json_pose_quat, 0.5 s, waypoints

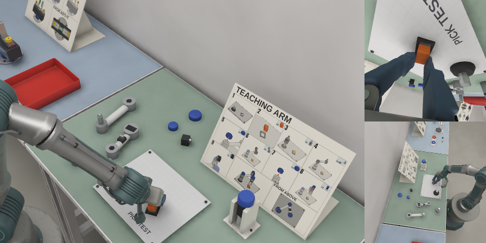R 410 -201 49, 43 24 -87, -49 87 0, 22. Base. Camera -37 -832 1134, 48 53 -70, 74 -67 0
{"arm": {"position": [0.410, -0.201, 0.049], "rotation": [0.248, -0.244, 0.935, 0.066], "gripper": 0.022}, "base": [0.000, 0.000, 0.000]}

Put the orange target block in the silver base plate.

{"arm": {"position": [0.410, -0.202, 0.041], "rotation": [0.245, -0.243, 0.936, 0.070], "gripper": 0.000}}
